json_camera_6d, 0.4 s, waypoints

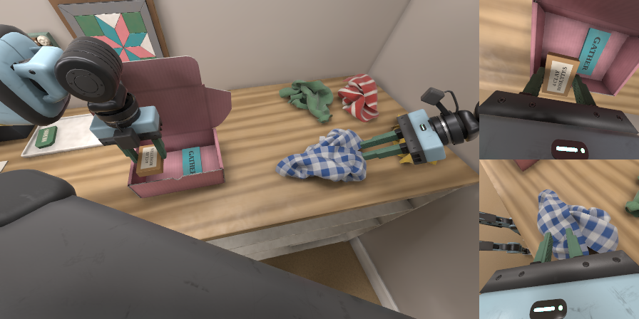R 323 -24 462, -69 27 67, 23 -79 56, 27. L -218 -11 440, 0 58 81, 98 -16 12, 54. Base. Head 18 54. Camera 468, 0 -59 -81
{"right": {"position": [0.323, -0.024, 0.462], "rotation": [-0.683, -0.548, -0.484, 0.235, -0.791, 0.565], "gripper": 0.027}, "left": {"position": [-0.218, -0.011, 0.440], "rotation": [-0.199, -0.797, 0.571, 0.980, -0.160, 0.119], "gripper": 0.054}, "base": [0.000, 0.000, 0.000], "head": [0.316, 0.946]}

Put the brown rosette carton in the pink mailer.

{"right": {"position": [0.323, -0.024, 0.462], "rotation": [-0.683, -0.548, -0.484, 0.235, -0.791, 0.565], "gripper": 0.027}, "left": {"position": [-0.223, 0.007, 0.496], "rotation": [-0.208, -0.794, 0.570, 0.978, -0.167, 0.124], "gripper": 0.052}, "base": [0.000, 0.000, 0.000], "head": [0.316, 0.945]}
